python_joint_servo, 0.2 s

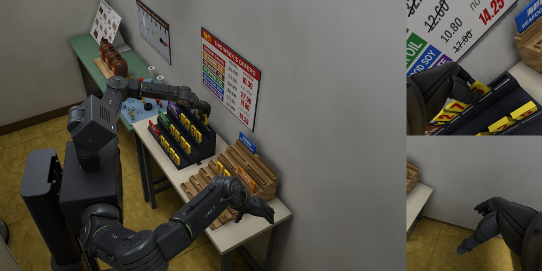R joints -28 134 41 109 98 -56 53, 528 -226 406, 0 0 -100, 100 0 0, 81, tips 13 -10 103, 18 89 104, 3 90 105, -11 90 102, -24 88 86. L joints 110 84 -121 94 64 -45 43, 524 521 200, 6 2 -100, -94 -34 -7, 2, tips 12 -28 104, 14 -47 106, 6 -37 58, -8 -34 52, -18 -34 47. Torso joints 741. Base. Camera 251 -849 1344, 14 73 -67, 98 -19 0
right.servo_j([-0.496, 2.339, 0.712, 1.904, 1.705, -0.974, 0.931])
right.gripper.move(0.081)
right.move_thumb(0.013, -0.010, 0.103)
right.move_index(0.018, 0.089, 0.104)
right.move_middle(0.003, 0.090, 0.105)
right.move_ring(-0.011, 0.090, 0.102)
right.move_little(-0.024, 0.088, 0.086)
left.servo_j([1.922, 1.465, -2.111, 1.641, 1.124, -0.788, 0.744])
left.gripper.move(0.002)
left.move_thumb(0.012, -0.028, 0.104)
left.move_index(0.014, -0.047, 0.106)
left.move_middle(0.006, -0.037, 0.058)
left.move_ring(-0.008, -0.034, 0.052)
left.move_little(-0.018, -0.034, 0.047)
torso.move(0.741)
base.move(0.000, 0.000, 0.000)

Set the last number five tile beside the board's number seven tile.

left.gripper.move(0.005)
left.move_thumb(0.012, -0.025, 0.104)
left.move_index(0.014, -0.049, 0.106)
left.move_middle(0.005, -0.037, 0.059)
